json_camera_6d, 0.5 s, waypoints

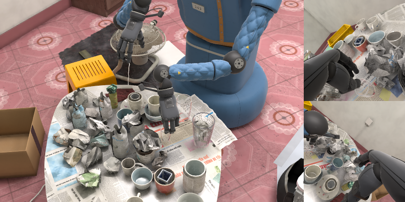R -74 -206 1493, 3 73 68, -55 58 -60, 96, tips 17 -13 122, 29 106 123, 6 107 125, -18 107 121. L 59 107 1426, 3 73 68, -29 -64 71, 13, tips 17 -33 123, 25 -63 125, 6 -62 124, -13 -40 66. Camera 1160, -3 -73 -68
{"right": {"position": [-0.074, -0.206, 1.493], "rotation": [0.834, 0.355, -0.423, -0.551, 0.582, -0.598], "gripper": 0.096, "thumb": [0.017, -0.013, 0.122], "index": [0.029, 0.106, 0.123], "middle": [0.006, 0.107, 0.125], "ring": [-0.018, 0.107, 0.121]}, "left": {"position": [0.059, 0.107, 1.426], "rotation": [-0.958, 0.213, -0.193, -0.286, -0.645, 0.709], "gripper": 0.013, "thumb": [0.017, -0.033, 0.123], "index": [0.025, -0.063, 0.125], "middle": [0.006, -0.062, 0.124], "ring": [-0.013, -0.040, 0.066]}}

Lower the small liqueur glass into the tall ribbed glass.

{"right": {"position": [-0.074, -0.206, 1.493], "rotation": [0.834, 0.355, -0.423, -0.551, 0.582, -0.599], "gripper": 0.096, "thumb": [0.017, -0.013, 0.122], "index": [0.029, 0.106, 0.124], "middle": [0.006, 0.107, 0.125], "ring": [-0.018, 0.107, 0.121]}, "left": {"position": [0.060, 0.124, 1.442], "rotation": [-0.958, 0.213, -0.192, -0.286, -0.646, 0.708], "gripper": 0.010, "thumb": [0.017, -0.032, 0.124], "index": [0.025, -0.062, 0.125], "middle": [0.006, -0.062, 0.125], "ring": [-0.013, -0.039, 0.067]}}
